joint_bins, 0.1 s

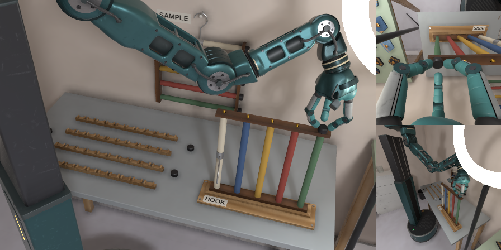R joints 26 45 72 -32 -93 -131, 551 -290 1080, 0 1 -100, -12 99 1, 24, tips 0 -21 152, 18 10 152, -18 10 152. Torso joints 806. Base. Camera -232 -743 1759, 46 61 -64, 81 -59 2

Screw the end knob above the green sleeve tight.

134 123 136 155 138 90 43 128 128 128 128 128 128 128 128 128 128 128 128 128
